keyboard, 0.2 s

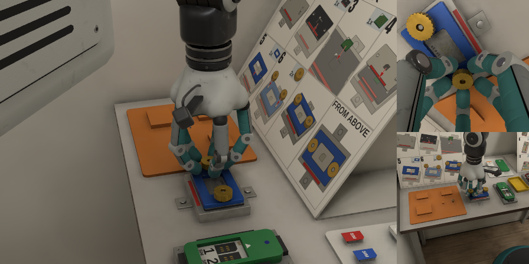R 11 383 586, 0 100 0, -29 0 96, 29, tips 0 -23 147, 21 -7 146, 13 18 146, -13 18 146, -21 -7 146. Camera 427, -1 50 87, 100 1 0

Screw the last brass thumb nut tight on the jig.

> d1 w1 q23
